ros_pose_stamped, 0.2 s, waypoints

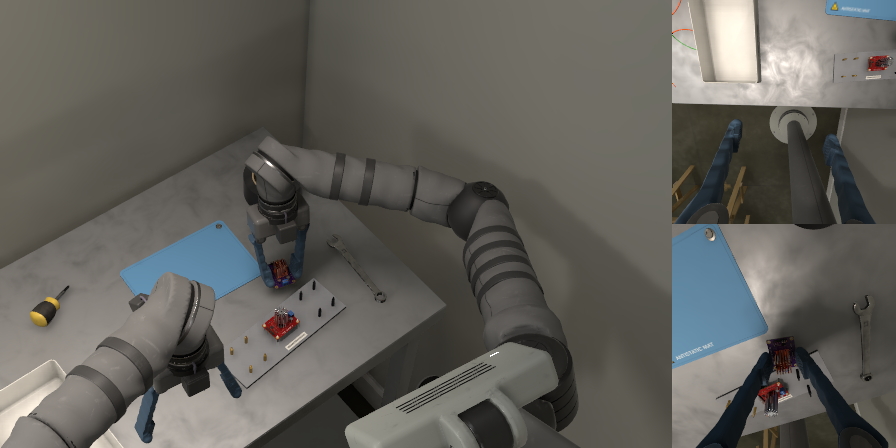R 546 -343 42, -14 7 -99, -47 -88 0, 36. L 415 26 231, 0 0 -100, -35 -94 0, 124. Camera -104 492 1542, 34 -52 -79, -79 -61 6
right_pose: {position: {x: 0.5458, y: -0.3435, z: 0.0416}, orientation: {x: -0.967, y: 0.241, z: 0.075, w: 0.019}}
right_gripper: {position: 0.0356}
left_pose: {position: {x: 0.4152, y: 0.0263, z: 0.2311}, orientation: {x: 0.984, y: -0.180, z: 0.000, w: 0.001}}
left_gripper: {position: 0.1240}

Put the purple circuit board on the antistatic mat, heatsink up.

right_pose: {position: {x: 0.5566, y: -0.3371, z: 0.0431}, orientation: {x: -0.967, y: 0.241, z: 0.075, w: 0.019}}
right_gripper: {position: 0.0297}
